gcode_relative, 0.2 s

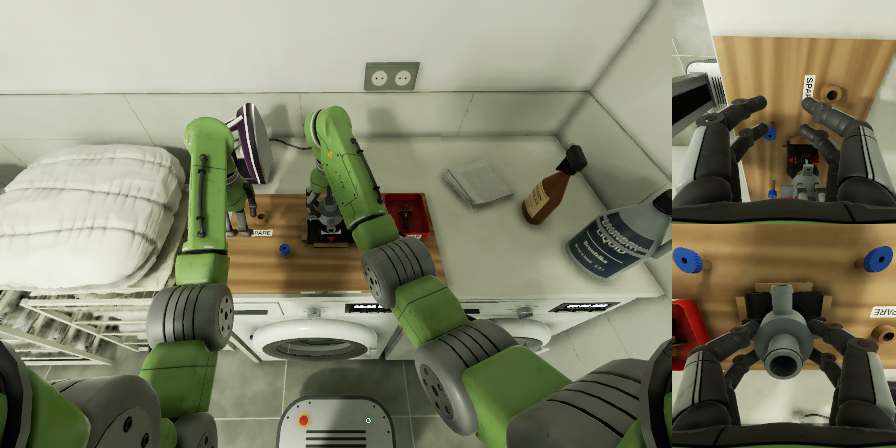R 597 15 127, 0 0 -100, -2 100 0, 51, tips 19 -34 146, 18 33 146, -18 35 146, -18 -35 146. L 538 231 147, 0 0 -100, 100 1 0, 38, tips 18 27 146, 18 -27 147, -18 -27 147, -18 27 147. Base. Head 0 54. Camera 107 1 743, 58 0 -82, 0 -100 0

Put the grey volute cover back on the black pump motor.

T1 G91 G1 X0.4 Y-0.1 Z-0.7 A0.0 B0.0 C0.0 S35.9
T1 M100 (index) 1.0 -0.9 -0.9
T1 M100 (middle) 0.0 -1.1 -0.1
T1 M100 (ring) 1.0 0.9 0.0
